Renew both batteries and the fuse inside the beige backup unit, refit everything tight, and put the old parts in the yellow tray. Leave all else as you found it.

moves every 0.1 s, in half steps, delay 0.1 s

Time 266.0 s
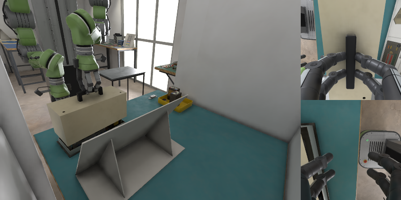C527 R396602406500600500425500566063t518460646i518540647m482539647r482460647e338543456 L438567394500600501576500435011t518513646i518486646m482486645r482513645e426511470

L502520503
L502506503
hold
hold
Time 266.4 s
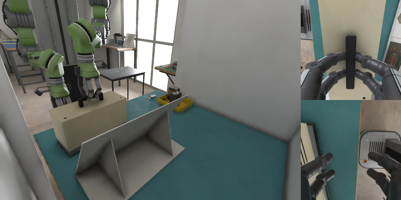C527 R396602406500600500425500566063t518460646i518540647m482539647r482460647e338543456 L438572394500600500576500435011t518513646i518486646m482486645r482513645e426515471

hold
hold
L501494504
hold
hold
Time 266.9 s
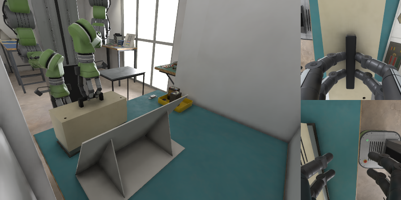C527 R396602406500600500425500566063t518460646i518540647m482539647r482460647e338543456 L438572394500600500576500435011t518513646i518486646m482486645r482513645e426515471

hold
Re502514499 L498504504e501512497
L498514504
L499520506
L499518503500502500500
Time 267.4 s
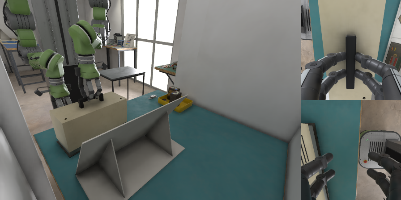C527 R396602406500600500425500566063t518460646i518540647m482539647r482460647e338545456 L438574395500600500576500435011t518513646i518486646m482486645r482513645e425517471

L499520503
L499516503
L499508503
hold
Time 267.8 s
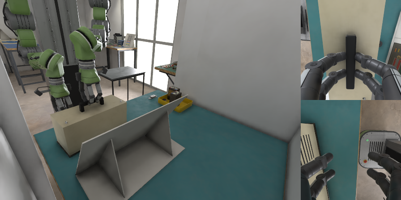C527 R396602406500600500425500566063t518460646i518540647m482539647r482460647e338545456 L438578395500600500576500435011t518513646i518486646m482486645r482513645e426519471

hold
Lt500473484i500539474m500538476r500463477
Lt500490496i500515494m500515494r500486494
Lt500501500i500500501m500500501r500500501
R499496503 L502496506t500501500i500499500m500499500r500501500
R499482503 L501484504t500501500i500499500m500499500r500501500
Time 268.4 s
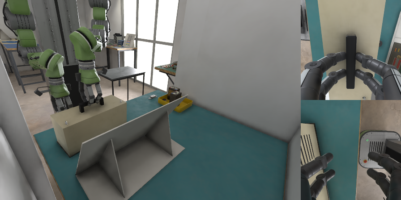C527 R396602406500600500425500566063t518460646i518540647m482539647r482460647e338545456 L438578395500600500576500435014t518515646i518485647m482485646r482515646e426519471

R501464502 L502468506500498500500t500501499i500498499m500498499r500501499
R504432502500498500500 L505444521500496500500t500505499i500494499m500495499r500504499
R509406499500492500500 L511436541500490500500t500512500i500488500m500488500r500511500
R539398486500472500500 L522468575500482500500t500516501i500484501m500484501r500516501
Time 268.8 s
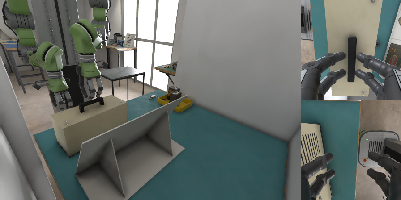C527 R397592406500600500424500565063t518460646i518540647m482540647r482460647e338544456 L439570397500600500577500436022t518519646i518481646m482482646r482518646e426517472

R573408472501448502500 L532510607500474500500t500518501i500482501m500481501r500519501
R603426458501428502500 L538538622503470501500t500513500i500486500r500515500
R615444452500418500500 L539542624503468501500t500508500m500491500r500509500
R617452448500414500500 L538544622503468501500
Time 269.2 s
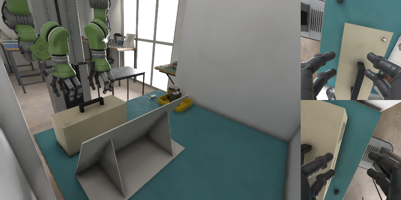C527 R413574399500600500405499530063t518460646i518540647m482540647r482460647e352538445 L445572418500600499587499451060t518538646i518462647m482463647r482537647e425522489

R617454448499414498500 L536544623503470501500
R617456448499414498500 L534548620503470501500
R615466448501414497500 L531558612502472499500e470516584
R615494448501414497500e595446444 L525582589502478499500
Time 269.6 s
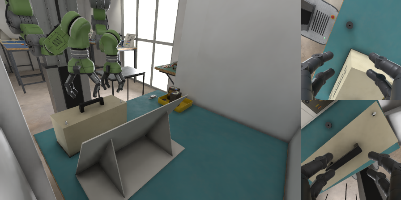C527 R437566389498600500405499469063t518460646i518540647m482540647r482460647e374527430 L453581442500600499596500472064t518540647i518460647m482460647r482539647e421528510

R608530452499420496500e582462453 L518604561502484499500e484514530
R580576464499440496500 L507612532
R549610476497464495500 L501604512
R519632489497484495500e506524498 L497576502e502536499
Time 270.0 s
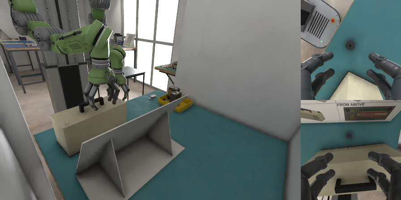C527 R457575380497600501431499427063t518460646i518540647m482540647r482460647e392519420 L456603453500600500598500481064t518540647i518460647m482460647r482539647e417531519

R503634498498494494500 L496546501
R497628502 L496520501
R497614502
R497588502
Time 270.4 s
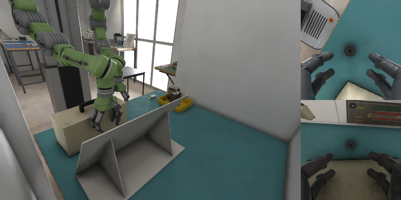C527 R459602379498600501435499424063t518460646i518540647m482540647r482460647e395523419 L456612453500600500598500481064t518540647i518460647m482460647r482539647e417536519

R498556501
R498528501
hold
hold
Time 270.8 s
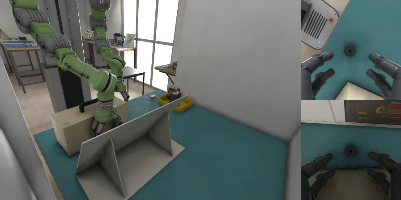C527 R459612379499600500435500424063t518460646i518540647m482540647r482460647e396525418 L456612453500600500598500481064t518540647i518460647m482460647r482539647e417536519

hold
hold
hold
L500500500
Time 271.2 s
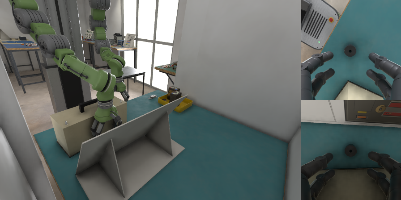C527 R458612379500600500435500424063t518460646i518540647m482540647r482460647e396526418 L456612453500600500598500481064t518540647i518460647m482460647r482539647e417536519

L499502498
Re503510501 L497500499
hold
hold
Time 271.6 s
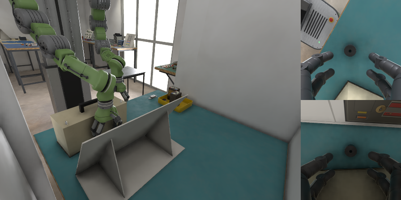C527 R459612379500600500435500424063t518460646i518540647m482540647r482460647e396526418 L456612453500600500598500481064t518540647i518460647m482460647r482539647e417536519

hold
R498506501t500506500i500494500m500494500r500506500 L498508501t500494500i500506500m500506500r500494500
R497516502t500511500i500489500m500489500r500511500 L498518501t500489500i500511500m500511500r500489500
R497528502t500512500i500488500m500488500r500512500 L497528499t500488500i500512500m500512500r500488500
R498532501t500512500i500488500m500488500r500512500 L497534499t500488500i500512500m500512500r500488500
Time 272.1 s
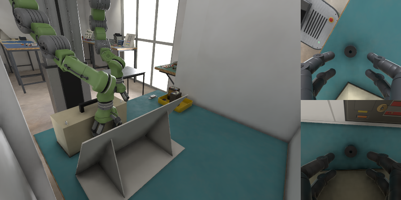C527 R458614379500600500435500424054t518465647i518535647m482535647r482465647e396526418 L456614453500600500598500481055t518535647i518464647m482465647r482535647e417537519

R498530501t500512500i500488500m500488500r500512500 L498530501t500488500i500512500m500512500r500488500
R498520501t500511500i500487500m500488500r500512500 L498522501t500488500i500512500m500512500r500488500
R497510502t500505499i500492498m500492498r500508498 Lt500495499i500507498m500507498r500493498
Rt500517493i500475489m500475489r500524490 Lt500484493i500523490m500523490r500477490
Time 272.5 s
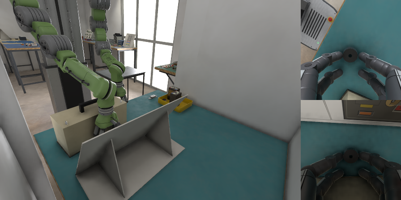C527 R458620379500600500435500424025t518480647i518521647m482521647r482479647e398526416 L456620453500600500598500481025t518520647i518478647m482479647r482521647e418538518

Rt501530484i500459475m500461476r500538476 Lt500472485i500540477m500537478r500462478
Rt501536478i500452467m500459470r500541470 L498500501t500464478i500548467m500542470r500458470
R500496500t500535479i500453468m500469477r500531477 L500498500m500532477r500468477
R500490500i500452468m500469478r500532478 L500492500t500464478i500548467m500533476r500468476
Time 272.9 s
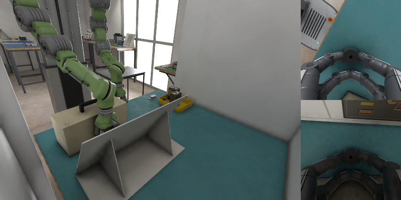C527 R458620379500600500435500424020t519483646i518519646m482504640r482495640e398526416 L456620453500600500598500481020t518517645i518481645m482495640r482504640e418539518

R498478501 L498482501t500465479m500533477
R497456502t500534480 L497462502i500549467
R497430502 L498440501
R498398501t501533481i500453469m500470478r500531478e482502512 L499410498500496500500
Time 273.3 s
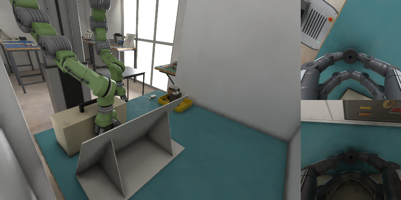C527 R458616379500600500435500424020t518483645i518519646m482504640r482495641e396527418 L456617453500600500598500481020t518517645i518481645m482495641r482505640e417538519

R497374499i500454470m500470479r500530479 L499390496501486502500t501466480i500548468m500532477r500468477
R491366484501498502500t500532482i500454471m500471480 L506386481501456502500
R481376465501494502500 L514400464501424502500t500467481i500547470m500531478r500469478
R464404430501488502500i500455472r500529480 L518424451501404502500
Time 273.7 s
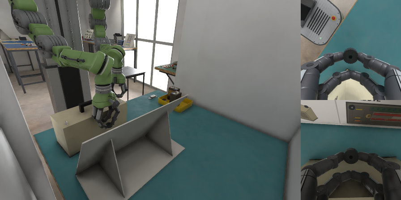C527 R458592378501600499435500424020t519483645i518519646m482504641r482495641e392526420 L456596452500600499600500494020t519517645i518481645m482496641r482505641e417533519

R441438404502482503500 L518448449503396501500
R409462414501478504500t500532483m500472481r500529481 L519464450503394501500t500467482i500546471m500530479r500469479
R386470447499476503500t500531483 L518470451500394500500
R377474490500476500500 L516474453500394500500
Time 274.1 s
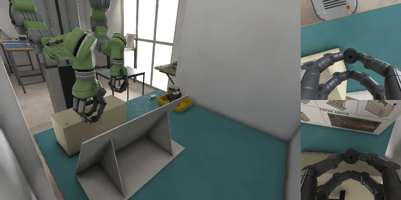C527 R446577362500600500444500417020t518483645i518519646m482504641r482495641e388521413 L461584441500600500579500562020t518517645i518481645m482496641r482505641e423532508

R384476522500480500500i500456473r500528481 L515476455500394500500t500469483i500545472m500529480r500471479
R414484530499486503500 L517476454499394498500t500470483i500544473m500528481r500472480
R447492522501492504500i501456474m500473482 L519476453499392498500t500470484i500543474m500527482r500473481
R477498509502496503500 L522478451498394501500t500471484
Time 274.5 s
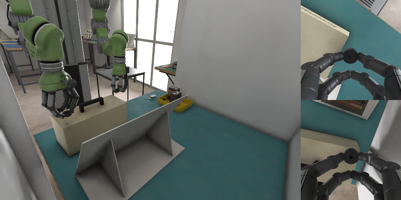C527 R424573363501600499457500410020t518483645i518519646m482504641r482495641e373524420 L464579431500600500513500599020t518517645i518481646m482495641r482505641e429532498

L522480451498396501500
R500500500t500530484i501457474r500527482 L520480455500402500500
L516480463499412498500t500471485i500543475m500526483r500473482
Rt500529485m500474483 L509484474499434498500e515490473
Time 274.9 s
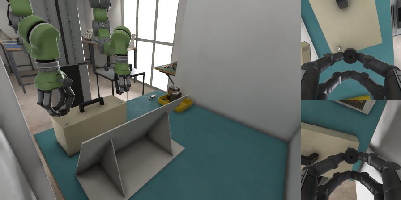C527 R421573363500600500459500409020t518483645i518519646m482505641r482495641e371524421 L469575421499600501443499582020t518517645i518481646m482495641r482505641e434531487

L503488486497460499500e510492483
L499492496497482499500e506496491
L501498502i500542475r500474483e504500495
Ri501457475r500526483 Lt500472485m500525483e503500498
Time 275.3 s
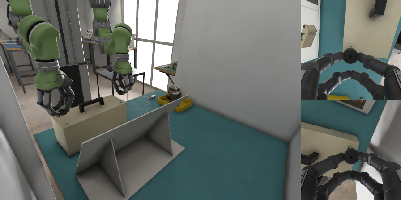C527 R421573364500600500458500409020t518483645i518519646m482505641r482495641e371524421 L470572416500600500419500558020t518517645i518481646m482495641r482505641e436530483

L501500502500500500500
R499500503500498500500 L499500503i500542476m500525484
R499500503500492500500 L498512504
R498504504500484500500 L497526507
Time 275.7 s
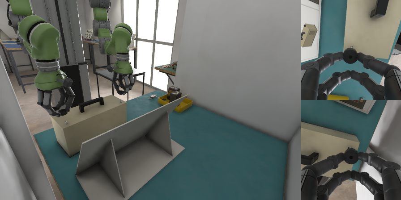C527 R421573364500600500459500409020t518483645i518519646m482505641r482495641e371524421 L470573416500600500418500558020t518517645i518481646m482495641r482505641e436530483

R498522504500482500500 L497536507
R498538504500484500500 L498536504
R499538503 L499530503
R500526500497496499500 L498520501
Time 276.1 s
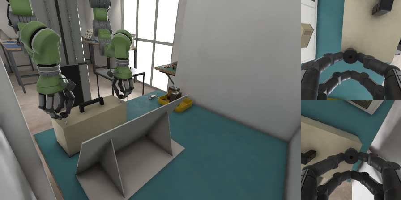C527 R421577364500600501469501405020t518483645i518519646m482505641r482495641e371525422 L470579417500600500418500558020t518517645i518481646m482495641r482505641e435533484

R498518501 L499510503
R497514502 L499502503
hold
R499500503
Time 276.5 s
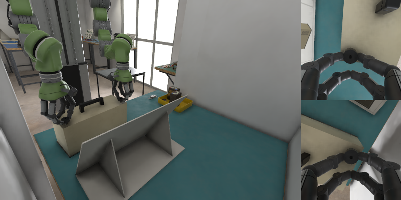C527 R421582364500600500471500404020t518483645i518519646m482505641r482495641e370527422 L470582417500600500418500558020t518517645i518481646m482495641r482505641e435534485

hold
hold
hold
hold
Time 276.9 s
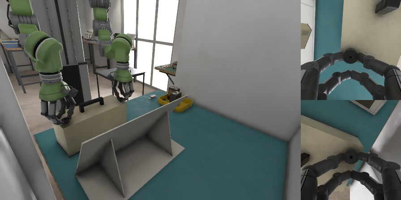C527 R421582364500600500471500404020t518483645i518519646m482505641r482495641e370527422 L470582417500600500418500558020t518517645i518481646m482495641r482505641e435534485

hold
hold
L499498503
R499498503
hold
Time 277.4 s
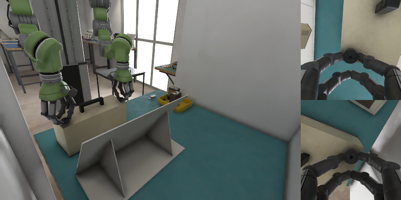C527 R421582364500600500471500404020t518483645i518519646m482505641r482495641e370527422 L470582417500600500418500558020t518517645i518481646m482495641r482505641e435534485

hold
R500504507500528500500 L504504499500546500500
R502508511500558500500 L510508493500596500500
R508506512500588500500 L511506488500620500500
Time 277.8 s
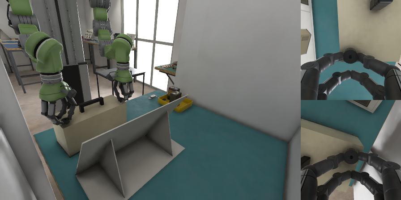C527 R421583365500600500459500409020t518483645i518519646m482505641r482495641e370528423 L471583417500600500433500574020t518517645i518480646m482495641r482505641e435534484

R512500514500610500500 L507502485500622500500
R514500513499622498500t501529485i500458475 L503500486500624500500
R516500509499624498500m500475484 L499500484500624500500t500473487r500475484
R517500503500622500500 L493500486500624500500
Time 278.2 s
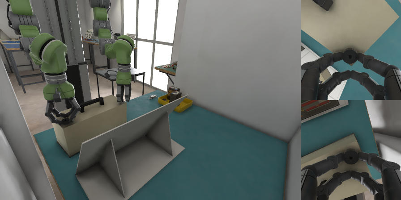C527 R424584367500600500406500465020t518483645i518519646m482505641r482495641e371530423 L472583413500600500514500599020t518516645i518480646m482495641r482505641e437530481

R517500500500624500500 L489500488500624500500e499480488
R515500497500624500500 L486500490500624500500t500475487i500541477m500523485r500476485e497480492
R513500491500624500500 L484500494499626498500t500476488i500539478m500522487r500478486e495484496
R509500489500624500500 L482500498499626498500t500477489i500538480m500520488r500479488e494488499
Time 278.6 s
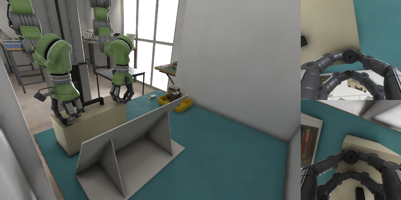C527 R428584366500600500413500550020t518483645i518519646m482505641r482495641e374532422 L470583409500600500585500552020t518516646i518480646m482495641r482505641e437527479

R505500487498624501500 L480500502502624499500t501478490i500537481m500519489r500480489e493488500
R503500486498624501500 L480502506502624499500i500536481r500481489e492486503
R499500484500624500500 L481502511500624500500t501479490i500536482m500518490e491488508
R494500485500624500500e505502489 L483500517500624500500i500534482m500517490r500482489e492492513
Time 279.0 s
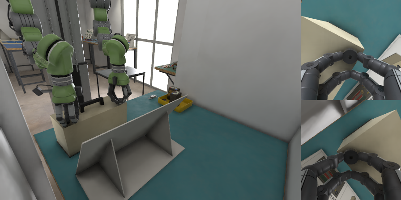C527 R430584363500600500484500599020t518483646i518519646m482505641r482495641e376534419 L466584408500600500594500466020t519516646i518480646m482495641r482505642e435524479

R490500485498624501500e504498488 L485502520500624500500t500480491i500534483m500516491r500483490
R486500487498624501500 L489502522500624500500i500533484
R484500491500624500500 L493500525500624500500
R481500494500624500500 L498502526501624497500
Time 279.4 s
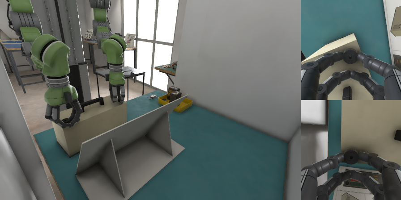C527 R428584359500600500567500575020t518483645i518519646m482505641r482495641e377534416 L463584411500600500533500406021t518517646i518481646m482495642r482505642e433522482

R479500498500624500500 L503502525499624498500
R478500503498622501500 L507502524500624500500
R478502508498622501500 L511500524502624499500
R481502511500624500500t500528486i500458476r500525484 L515500519502624499500r500484491
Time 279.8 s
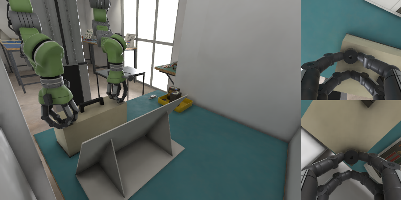C527 R425584358500600499600500496020t518483645i518519646m482505641r482495641e376536416 L463584415500600499447500415021t518517646i518481646m482495642r482505642e432520486

R483500514500624500500 L519502516500624500500i500531485
R485502517500622500500 L518500512500622500500
R489502520500620500500 L518502509500614500500
R494500519502600499500i500459477m500476485r500524485 L513502505500572500500
